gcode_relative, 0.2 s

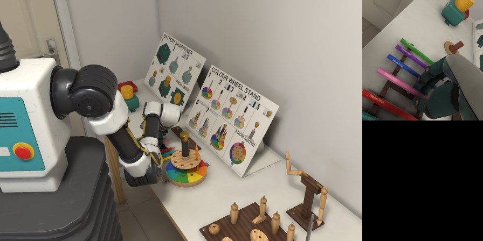R 485 -258 832, 0 0 -100, 86 50 0, 7, tips 15 35 124, 24 57 126, 6 57 125, -10 41 64, -22 39 58. Base. Camera -733 -423 1746, 83 5 -55, 2 -100 -5

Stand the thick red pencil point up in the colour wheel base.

G91 G1 X8.0 Y4.7 Z-2.7 A2.2 B-4.2 C0.1 S0.0
